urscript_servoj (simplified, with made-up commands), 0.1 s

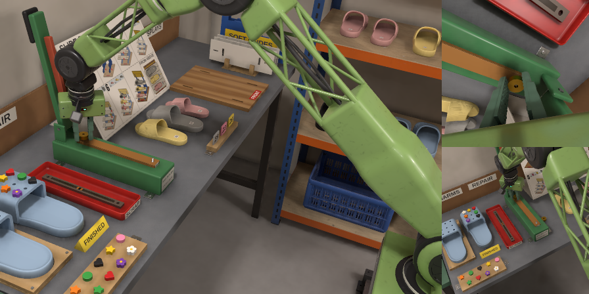R joints 2 47 84 -5 45 50, 986 -48 71, 6 -7 -100, 75 66 0, 24. Torso joints 567. Camera 258 909 834, 28 -79 -54, -92 -39 10
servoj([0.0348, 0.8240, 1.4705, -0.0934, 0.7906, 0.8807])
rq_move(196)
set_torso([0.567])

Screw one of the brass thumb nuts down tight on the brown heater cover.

servoj([0.0373, 0.8204, 1.4766, -0.0821, 0.7787, 0.7315])
rq_move(171)
